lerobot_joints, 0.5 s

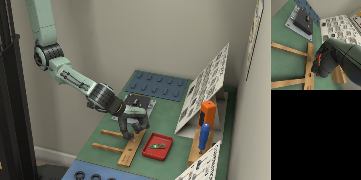R joints 40 4 89 41 -83 -103, 509 -179 40, 26 -13 -96, 55 83 4, 6, tips 22 38 129, 24 74 131, 8 52 89, -14 49 80. Torso joints 817. Base. Camera 631 -1249 899, -10 85 -52, 99 14 4
{"j1.pos": 39.6, "j2.pos": 4.5, "j3.pos": 88.7, "j4.pos": 40.9, "j5.pos": -83.0, "j6.pos": -102.7, "grip.pos": 5, "thumb_x.pos": 21.9, "thumb_y.pos": 38.3, "thumb_z.pos": 128.9, "index_x.pos": 23.8, "index_y.pos": 73.6, "index_z.pos": 131.2, "middle_x.pos": 8.1, "middle_y.pos": 52.4, "middle_z.pos": 89.0, "ring_x.pos": -13.5, "ring_y.pos": 48.7, "ring_z.pos": 79.8, "t1.pos": 817.2, "forward.pos": 0.0, "left.pos": 0.0, "turn_left.pos": 0.0}

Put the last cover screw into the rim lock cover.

{"j1.pos": 39.2, "j2.pos": 4.6, "j3.pos": 86.2, "j4.pos": 40.5, "j5.pos": -80.7, "j6.pos": -104.2, "grip.pos": 5, "thumb_x.pos": 22.0, "thumb_y.pos": 38.5, "thumb_z.pos": 128.9, "index_x.pos": 23.8, "index_y.pos": 73.5, "index_z.pos": 131.1, "middle_x.pos": 8.1, "middle_y.pos": 52.6, "middle_z.pos": 89.1, "ring_x.pos": -13.5, "ring_y.pos": 48.7, "ring_z.pos": 79.9, "t1.pos": 817.2, "forward.pos": 0.0, "left.pos": 0.0, "turn_left.pos": 0.0}
